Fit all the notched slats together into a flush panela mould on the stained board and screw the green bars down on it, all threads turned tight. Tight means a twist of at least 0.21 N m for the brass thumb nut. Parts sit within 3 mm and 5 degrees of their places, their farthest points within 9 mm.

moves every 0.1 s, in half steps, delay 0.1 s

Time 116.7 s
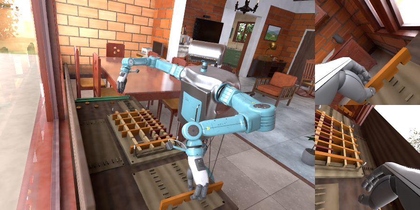C523 R448612554500600501470501405017t515531624i523563625m507563625e500565630 L549626361500600499466501594006t515464624i523443625m506444625e611562398

L447470552500562500500
L447478557502562499500
L447480559500564500500e506490501
L448484561500564500500e506490501
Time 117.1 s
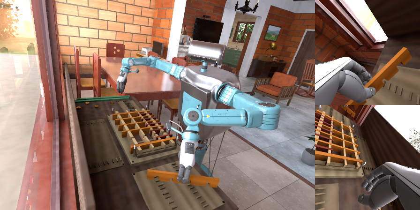C523 R448612554500600501470501405017t515531624i523563625m507563625e500565630 L538619372501600499511501599006t515464624i523443625m507444625e613561398

L450488564500562500500e498494501
L453490567502562499500e500494500
L455490571503564500500
L456492572501564502500
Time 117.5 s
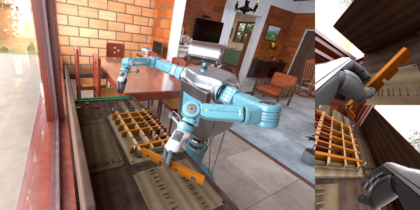C523 R448612554500600500470500405017t515531624i523563625m507563625e500565630 L527616385501600499555501584006t515464624i523443625m507444625e613559398

L459494575500562500500
L462496576500562500500
L466496578500564500500e481492501
L468498578502564499500e477490502
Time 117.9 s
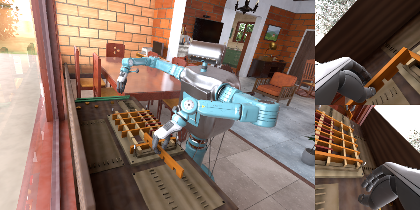C523 R448612554500600501470501405017t515531624i523563625m507563625e500565630 L518615401500600498587500550006t515464624i523443625m507444625e611559398

L471498579502562499500e472490503
L474502579500562500500
L480502580500564500500
L484504579502564499500
